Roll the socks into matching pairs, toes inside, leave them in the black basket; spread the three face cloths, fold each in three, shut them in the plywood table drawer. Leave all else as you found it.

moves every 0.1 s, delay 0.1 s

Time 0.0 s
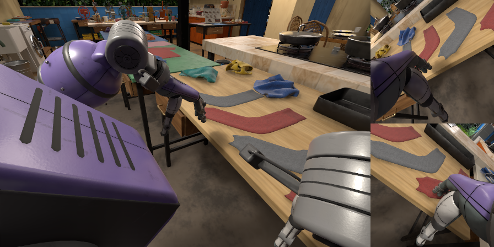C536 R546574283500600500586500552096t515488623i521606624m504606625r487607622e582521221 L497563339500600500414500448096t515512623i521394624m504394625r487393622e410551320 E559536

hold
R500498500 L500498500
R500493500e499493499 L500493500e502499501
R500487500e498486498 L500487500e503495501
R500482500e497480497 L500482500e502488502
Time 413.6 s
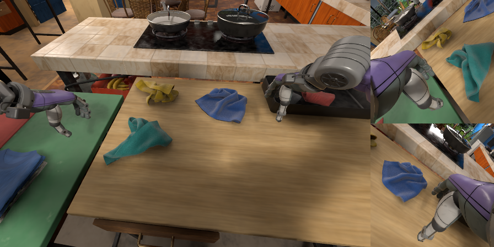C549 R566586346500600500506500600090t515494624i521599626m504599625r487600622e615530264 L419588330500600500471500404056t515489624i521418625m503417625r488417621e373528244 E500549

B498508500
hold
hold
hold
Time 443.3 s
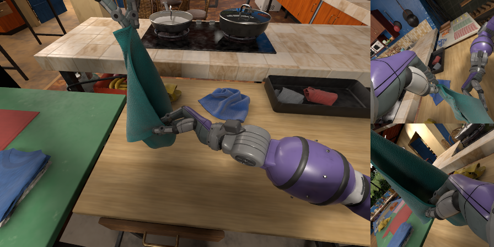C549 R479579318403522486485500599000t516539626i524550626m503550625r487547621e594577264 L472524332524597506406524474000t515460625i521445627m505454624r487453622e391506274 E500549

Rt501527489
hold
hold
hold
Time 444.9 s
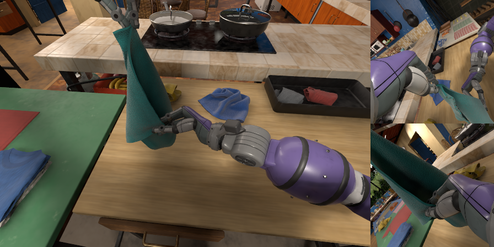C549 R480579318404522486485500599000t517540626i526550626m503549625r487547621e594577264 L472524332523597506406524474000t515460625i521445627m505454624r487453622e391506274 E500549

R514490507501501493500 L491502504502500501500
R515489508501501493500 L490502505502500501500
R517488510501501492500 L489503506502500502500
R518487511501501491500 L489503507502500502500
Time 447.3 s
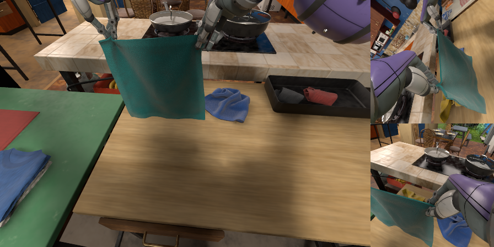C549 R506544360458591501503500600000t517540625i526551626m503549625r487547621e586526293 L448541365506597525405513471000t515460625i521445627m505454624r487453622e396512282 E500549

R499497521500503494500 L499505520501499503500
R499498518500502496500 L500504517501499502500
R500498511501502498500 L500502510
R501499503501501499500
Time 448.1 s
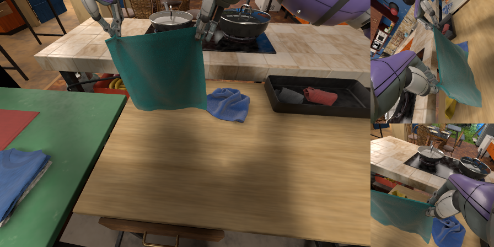C549 R506542369466594503508500600000t517540625i526551626m503549625r487547621e577522297 L448542374502596527405510471000t515460625i521445627m505454624r487453622e403512288 E500549

hold
hold
hold
hold
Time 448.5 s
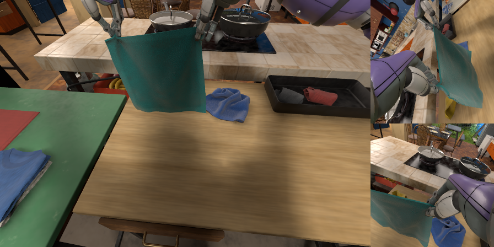C549 R506542368466594503508500600000t517540625i526551626m503549625r487547621e577522297 L448542374502596527405510471000t515460625i521445627m505454624r487453622e403512288 E500549

hold
hold
hold
hold
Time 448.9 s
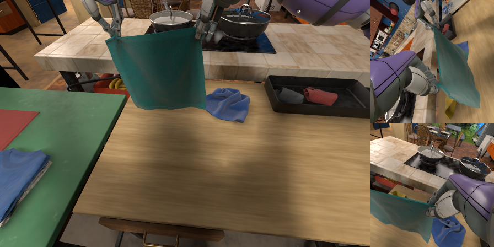C549 R506542368466594503508500600000t517540625i526551626m503549625r487547621e577522297 L448542374502596527405510471000t515460625i521445627m505454624r487453622e403512288 E500549

hold
hold
hold
hold
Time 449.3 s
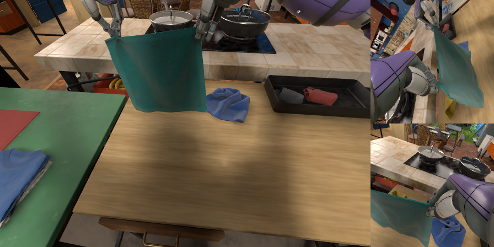C549 R506542368466594503508500600000t517540625i526551626m503549625r487547621e577522297 L448542374502596527405510471000t515460625i521445627m505454624r487453622e403512288 E500549

hold
hold
hold
hold
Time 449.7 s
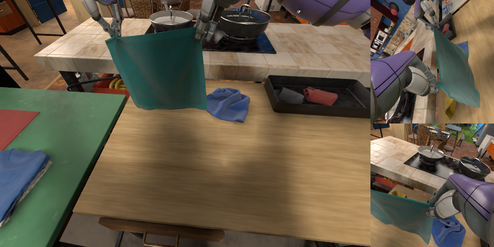C549 R506542368466594503508500600000t517540625i526551626m503549625r487547621e577522297 L448542374502596527405510471000t515460625i521445627m505454624r487453622e403512288 E500549

hold
hold
hold
hold
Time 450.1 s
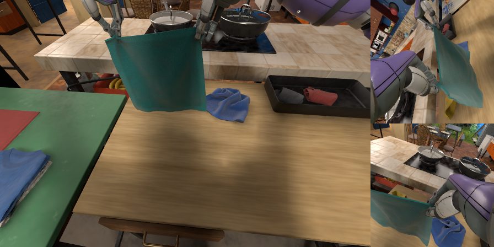C549 R506542368466594503508500600000t517540625i526551626m503549625r487547621e577522297 L448542374502596527405510471000t515460625i521445627m505454624r487453622e403512288 E500549

hold
hold
hold
hold
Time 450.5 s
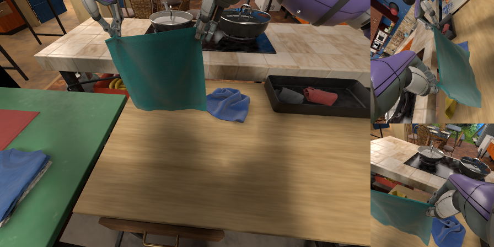C549 R506542368466594503508500600000t517540625i526551626m503549625r487547621e577522297 L448542374502596527405510471000t515460625i521445627m505454624r487453622e403512288 E500549

hold
R499505501 L500504501
R498511503 L499507502
R498514503 L499509502
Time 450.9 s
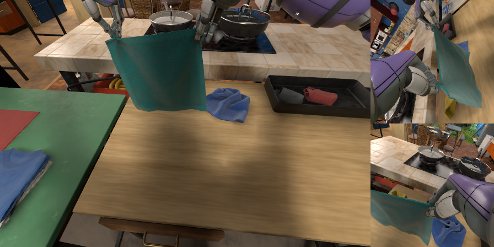C549 R506545369466594503508500600000t517540625i526551626m503549625r487547621e577523298 L448544374502596527405510471000t515460625i521445627m505454624r487453622e403513288 E500549

R498514503 L499510502
R498515502 L499510501
R497516501 L499510501
R497515501 L499510501
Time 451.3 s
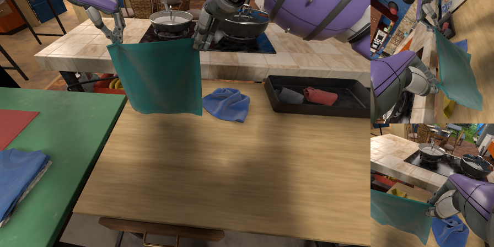C549 R505550370466594503508500600000t517540625i526551626m503549625r487547621e577525298 L447547375502596527405510471000t515460625i521445627m505454624r487453622e402514288 E500549

R497514501 L499511500
R498514501 L499511500
R498514500 L498511500
R498514498 L498511499
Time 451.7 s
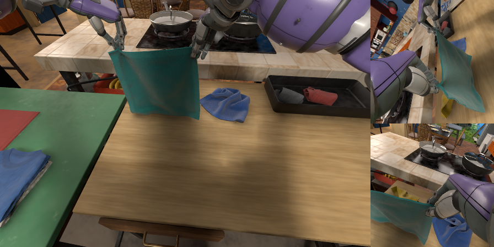C549 R504557370466594503508500600000t517540625i526551626m503549625r487547621e576529298 L447552375502596527405510471000t515460625i521445627m505454624r487453622e402517288 E500549

R498514495 L499512496
R499512489 L499512489500501500500e489501491
R499511483501500499500 L498512483
R499511482 L498511481
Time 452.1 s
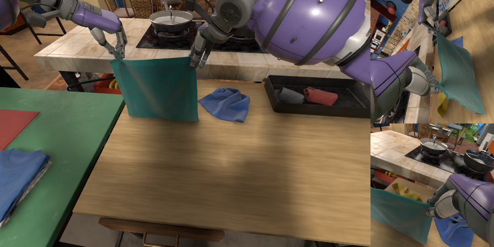C549 R503563367466594503508500600000t517540625i526551626m503549625r487547621e578532297 L446558371502596527405510471000t515460625i521445627m505455624r487453622e399519286 E500549

R498512482501500499500 L499512482499501500500
R499512484 L498513483
R499512484501499498500 L498513483499501500500
R498512483 L498514482499501500500
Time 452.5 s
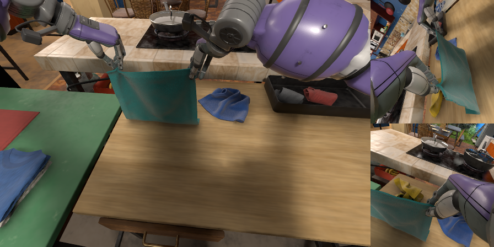C549 R503568359468594505508498600000t517540625i526551626m503549625r487547621e582534295 L445563363502597526404510472000t515460625i521445627m505455624r487453622e392520281 E500549

R498512483501500499500 L499514482499501499500
R498513483501500498500 L499515482499501499500
R499513484 L498514483499502500500
R499513484501499499500 L498515482
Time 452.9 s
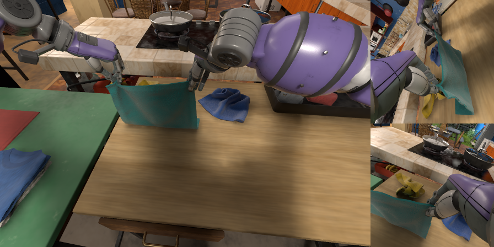C549 R502573352470595507507495600000t517540625i526551626m503549625r487547621e584537294 L445569356503597525404510474000t515460625i521445627m505455624r487453622e387523275 E500549

R498514483501499499500 L499515482499501500500e491503488
R498514482501500498500 L499515482499501500500e492503489
R498514483501500498500 L498515483499501500500e492503488
R498515483501500499500 L498517483499501499500
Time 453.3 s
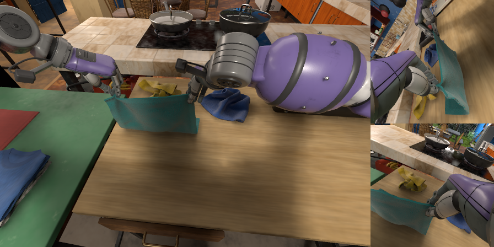C549 R501579344472596508507493600000t517540625i526551626m503549625r487547621e585540293 L444575348504597524404510475000t515460625i521445627m505455624r487453622e383525270 E500549

R499516484501500499500 L498517483499501500500
R499516484501500498500 L499517483499502500500
R498516484501500498500 L499517483
R498516484501499499500 L498517483499501500500
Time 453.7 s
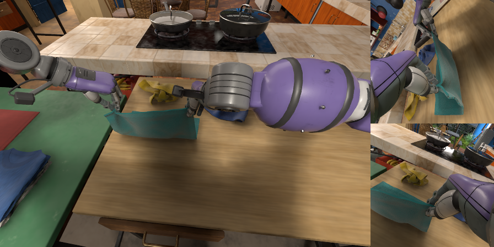C549 R501586338474596510507491599000t517540625i526551626m503549625r487547621e586544291 L444583340504597523403510477000t515460625i521445627m505455624r487453622e380528265 E500549

R498516484501499499500 L498517483499501500500
R499516484501500498500 L499516484499501500500
R499516484501500498500e498507499 L499517484
R498515484501500499500e498507499 L498517484499501500500
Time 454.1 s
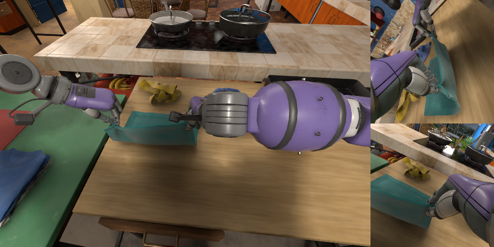C549 R500593330476596512506489599000t517540625i526551626m503549625r487547621e586548291 L443591333505598521403509478000t515460625i521445627m505455624r487453622e378530261 E500549

R498515484501500499500 L498516483
R498515484501500498500 L499515483499501499500
R499513484 L499515484499501499500
R498513484501500499500 L498515483499501500500
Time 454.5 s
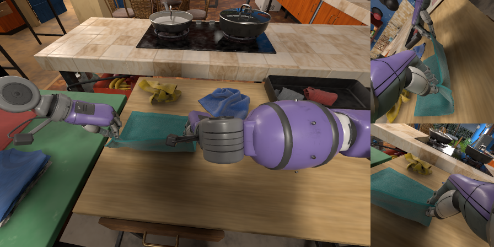C549 R499600324478597513505488599000t517540625i526551626m503549625r487547621e585552290 L442598326506598520403510479000t515460625i521445627m505455624r487453622e376532256 E500549

R499512484502499499500 L499514483
R498512484501499498500e495505501 L498513483500502500500
R498511485501500498500e491487511 L499513484
R497510484e485471519 L498513484499501500500
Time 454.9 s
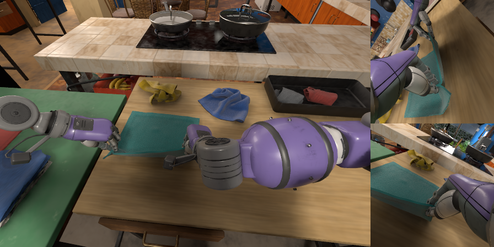C549 R499605317480597515504486599000t517540625i526551626m503549625r487547621e583556289 L442604318506598520402510481000t515460625i521445627m505455624r487453622e374534252 E500549

R499510485501500499500e481466520 L498512483
R499509486e478470517 L499511485499501500500
R499509486501500498500e474474516 L499511485
R499510486e473479514 L499511485499501500500
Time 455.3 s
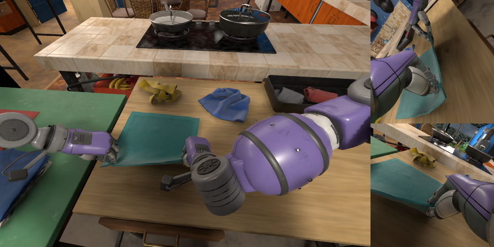C549 R498609310481597517504483599000t517540625i526551626m503549625r487547621e575543297 L441609311506598518402509482000t515460625i521445627m505455624r487453622e373535248 E500549

R499509487e474484510 L498511487
R499509488500500498500e475489508 L499511487
R499509489501500498500e476493507 L499510488500501499500
R499509489e476496505 L499510489
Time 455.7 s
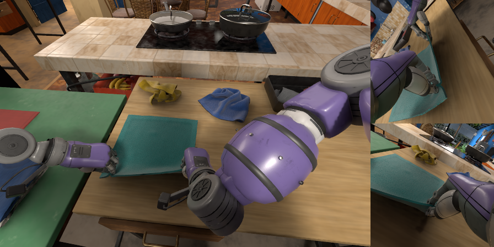C549 R498613305483597518504482598000t517541625i526551626m503549625r487547621e564536302 L441614305507598518402510483000t515460625i521445627m505455624r487453622e372535245 E500549

R499509489500500499500e478497504 L499510490499501500500
R499509490e479498503 L499510491
R499510492501500499500e482501503 L499510492
R499509493e483503501 L499509492
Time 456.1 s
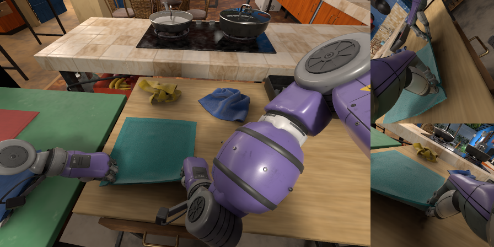C549 R497617300484597519504481598000t517541625i526551626m503549625r487547621e554535304 L440618301507598517402510484000t515460625i521445627m505455624r487453622e372536243 E500549

R499508494e486502501 L500507494
R500505496500499499500 L500505496499501500500
hold
R500500500500500500500 L500500500500500500500
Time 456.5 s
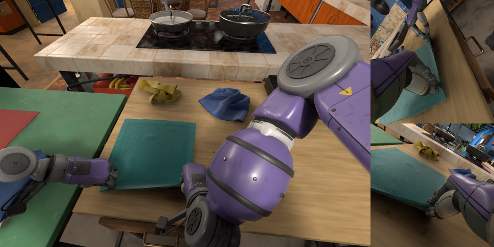C549 R497620298485597520503480598000t517541625i526551626m503549625r487547621e548536304 L440621299507598516402510485000t515460625i521445627m505455624r487453622e372536243 E500549

hold
hold
R500500499t501525490i494486494 L499500500t502476489i498517493
R500500497t500515494i495492497m501502499r500507501 L498500500t501486494i499509496m499496500r499493501
R500499496t499494499i496507500m501514501r499515501 L497500500t501506499i500491500m499480504r499483501
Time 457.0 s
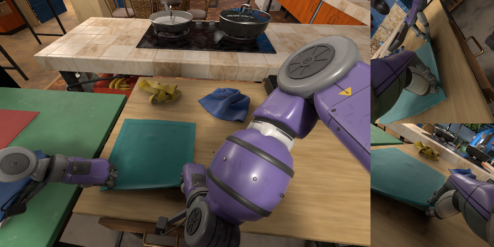C549 R497620298485597520503480598000t517541625i526551626m503549625r487547621e548536304 L440621299507598516402510485000t515460625i521445627m505455624r487453622e372536243 E500549

R501499496t498480499i497520500m501518500r499523501 Lt501519499i501482500m499471503r499475500
R501500496t500477499i497523499m501521500r500521500 L498500500t501523500i500481499m500480501r500481499
R501500496i498518499r501513499 L498500500t500517500i500488499m500489498r501488499
R500500497t500493500i499507499m500507500 L497499500t500506500i500496499
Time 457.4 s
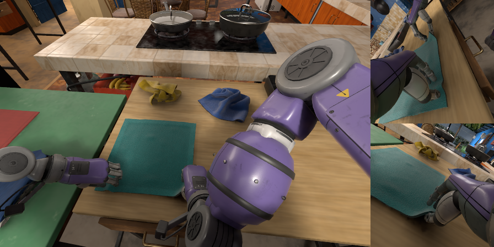C549 R498620296485597520503480598027t515525624i522568626m504568625r486569622e548537304 L439621299507598516402510485031t515475624i521429626m504429627r486430622e372536242 E500549

R500500497t500499500
R501499497r500501500 L498500501
R501499496 L497500501
R500500497
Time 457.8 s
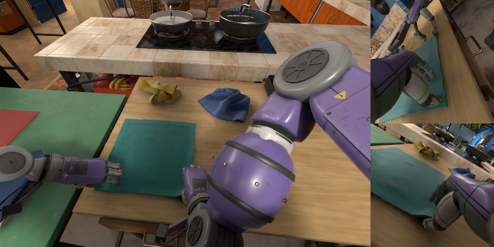C549 R498620295485597520503480598041t515519624i521575625m504575625r487575621e547538304 L438621299507598516402510485041t515481624i521426625m504426625r487425622e372536241 E500549

R500500497 L498500500
R501500497e496499500 L498500500
R501500497 L498499500
hold
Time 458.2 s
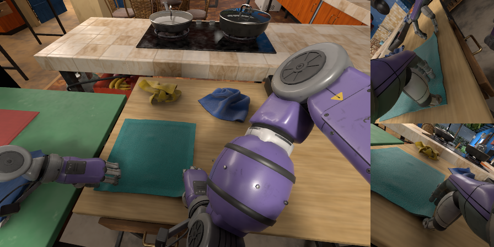C549 R498620293485597520503480598041t515519624i521575625m504575625r487575621e546538304 L437621299507598516402510485041t515481624i521426625m504426625r487425622e372536241 E500549

R500500499 L499500500
hold
hold
R500494502497500500500e512495500 L499492500
R500487504494499500500e524491499 L498484500
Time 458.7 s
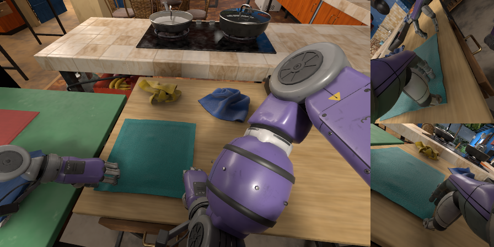C549 R498620293485597520503480598041t515519624i521575625m504575625r487575621e546538304 L436621299507598516402510485041t515481624i521426625m504426625r487425622e372536241 E500549

R500484506492499500500e531489498 L498481500
R500484507491499500500e532488497 L498480499
R500484508491498500500e527482496 L499481500
R500485509491498500500e522477496 L499482501500499500500
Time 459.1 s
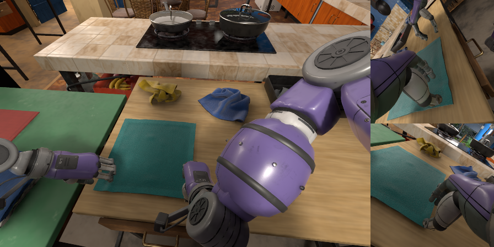C549 R498614295485599509502491600041t515519624i521575625m504575625r487575621e558533304 L436613299507598517402510485041t515481624i521426625m504426625r487425622e371534236 E500549

R502487511494498501500e517477495 L500485501499495499500
R503488512e515484495 L500488503499491498500
R506488515500499501500e517485494 L502489506499489497500
R509489518500498501500 L503489509499488497500
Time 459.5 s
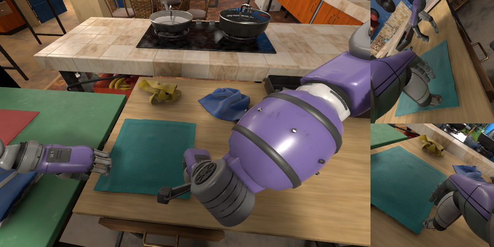C549 R499608299484599500499500600041t515519624i521575625m504575625r487575621e566524302 L435606299507598516403511478041t515481624i521425625m504426625r487425622e370532233 E500549

R513490521500498501500 L504489513498487497500
R516491522500498501500e530493486 L505489516498487496500
R519491523500498501500e537504482 L506490518499487496500
R521491524500498501500e540507479 L507491520499487497500
